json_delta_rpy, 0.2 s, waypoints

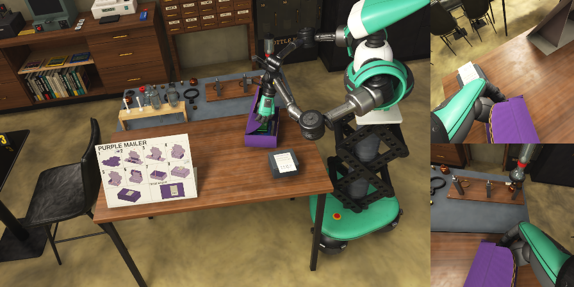R 511 -106 983, 37 29 -88, -15 -92 -36, 0, tips 15 39 124, 20 53 125, 5 53 124, -13 50 121, -27 51 109. L 520 104 979, 36 -32 -88, 8 -93 37, 0, tips 15 -39 124, 21 -54 125, 3 -53 125, -13 -50 122, -27 -50 109. Base. Camera 374 1441 2069, 20 -71 -67, -98 -16 -12

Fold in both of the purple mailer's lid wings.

{"right": {"position": {"x": -20.3, "y": -6.4, "z": -22.9}, "rotation": {"roll": -1.8, "pitch": -12.0, "yaw": 1.2}, "thumb": {"thumb_x": 1.6, "thumb_y": 15.2, "thumb_z": -5.9}, "index": {"index_x": -0.3, "index_y": -7.5, "index_z": -2.9}, "middle": {"middle_x": -0.2, "middle_y": -2.4, "middle_z": -1.3}, "ring": {"ring_x": 0.4, "ring_y": -2.1, "ring_z": -0.9}, "little": {"little_x": 0.1, "little_y": 0.7, "little_z": 0.0}}, "left": {"position": {"x": -21.4, "y": 0.8, "z": -20.9}, "rotation": {"roll": 0.4, "pitch": -11.8, "yaw": -2.6}, "thumb": {"thumb_x": 1.1, "thumb_y": -15.5, "thumb_z": -5.9}, "index": {"index_x": 0.0, "index_y": 8.8, "index_z": -2.9}, "middle": {"middle_x": 0.8, "middle_y": 4.0, "middle_z": -2.1}, "ring": {"ring_x": 1.1, "ring_y": 2.4, "ring_z": -0.6}, "little": {"little_x": 0.1, "little_y": -0.4, "little_z": 0.0}}, "base": {"forward": -0.1, "left": -0.1, "turn_left": 0.0}}
